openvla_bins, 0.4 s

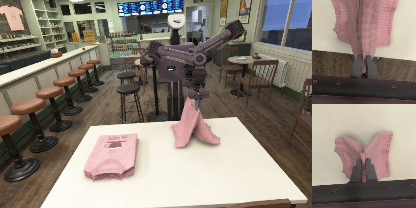R 253 26 1064, 7 91 42, -100 8 -1, 8. L 243 -61 1255, 6 91 42, -100 8 -1, 8. Base. Camera 752, -7 -91 -42

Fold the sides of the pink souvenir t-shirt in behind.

127 114 121 128 128 128 18 127 114 121 128 128 128 18 128 128 128
